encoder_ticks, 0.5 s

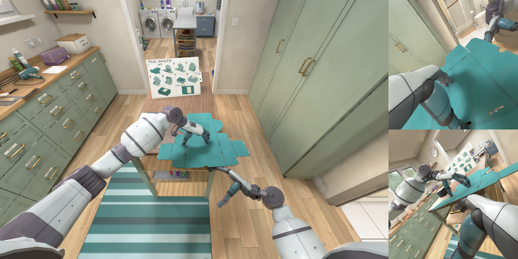R joints -16 23 -2 115 91 -52 0, 373 -95 866, -17 93 -33, 98 17 -1, 119, tips 21 -29 143, 29 144 144, 6 145 145. L joints 46 26 -49 91 67 -70 -40, 632 -7 873, 1 0 -100, -15 99 0, 119, tips 20 15 151, 29 -130 153, 5 -132 155. Torso joints 567. Base. Head 0 47. Camera 107 0 1547, 68 0 -73, 0 -100 0
1863,2314,2028,3357,3084,1457,2053,119,21,-29,143,29,144,144,6,145,145,2571,2344,1490,3081,2816,1256,1595,119,20,15,151,29,-130,153,5,-132,155,567,0,0,2048,2048,2583

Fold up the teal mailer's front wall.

1968,2350,2002,3392,2956,1443,2206,119,21,-29,142,31,146,143,6,146,145,2574,2343,1487,3077,2812,1253,1597,119,23,13,152,30,-130,154,6,-131,154,565,0,0,2048,2048,2583
